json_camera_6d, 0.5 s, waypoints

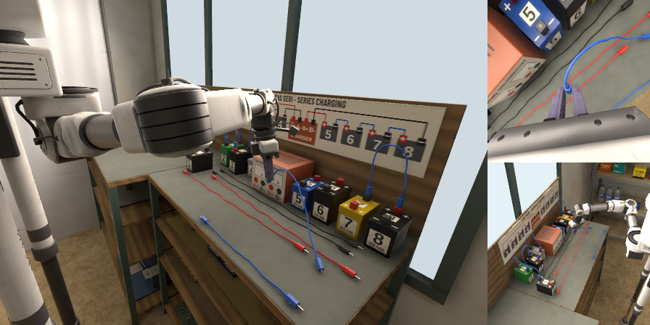R 80 40 706, 14 92 35, 14 34 -93, 13. Base. Camera 410, 4 -94 -33
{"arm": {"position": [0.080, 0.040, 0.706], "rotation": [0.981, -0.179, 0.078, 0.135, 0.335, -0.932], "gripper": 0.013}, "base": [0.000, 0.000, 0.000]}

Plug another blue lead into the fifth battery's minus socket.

{"arm": {"position": [0.141, 0.017, 0.717], "rotation": [0.812, -0.553, 0.186, 0.413, 0.321, -0.852], "gripper": 0.000}, "base": [0.000, 0.000, 0.000]}
